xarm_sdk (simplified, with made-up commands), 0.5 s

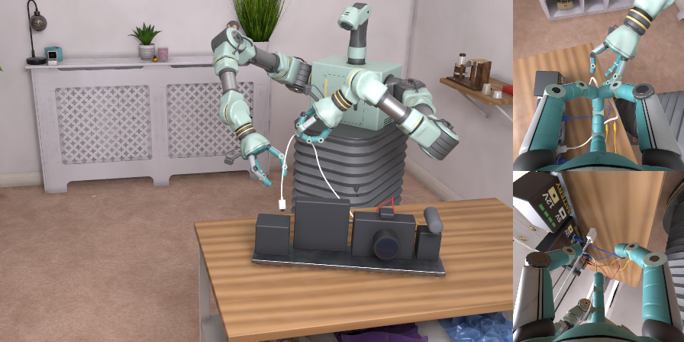R 541 2 149, 6 67 -74, -99 -5 -12, 55, tips 0 -35 146, 31 18 147, -31 18 147. L 537 88 302, 24 -66 -71, -54 -70 47, 0, tips 0 8 133, 6 -4 133, -6 -4 133. Base. Camera 1995 964 854, -76 -54 -36, -58 81 2
right.set_servo_cartesian([541.3, 2.3, 149.4, -170.8, 41.1, -81.2])
right.set_gripper_position(332)
right.move_thumb(0.0, -35.3, 146.2)
right.move_index(31.2, 18.0, 146.7)
right.move_middle(-31.0, 18.0, 146.8)
left.set_servo_cartesian([536.7, 87.7, 302.2, 146.5, -31.9, -18.6])
left.set_gripper_position(0)
left.move_thumb(0.0, 7.5, 133.1)
left.move_index(5.8, -3.9, 132.9)
left.move_middle(-6.2, -3.9, 133.0)
base.move(0.0, 0.0, 0.0)

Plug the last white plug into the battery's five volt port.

right.set_servo_cartesian([541.3, 2.3, 149.4, -170.6, 41.1, -81.0])
right.set_gripper_position(333)
right.move_thumb(0.0, -36.2, 146.1)
right.move_index(31.6, 18.3, 146.4)
right.move_middle(-30.9, 18.0, 146.9)
left.set_servo_cartesian([536.7, 87.8, 302.3, 146.5, -31.9, -18.6])
left.set_gripper_position(76)
left.move_thumb(0.0, -9.4, 118.8)
left.move_index(-14.3, 8.8, 111.5)
left.move_middle(15.2, 8.2, 111.2)
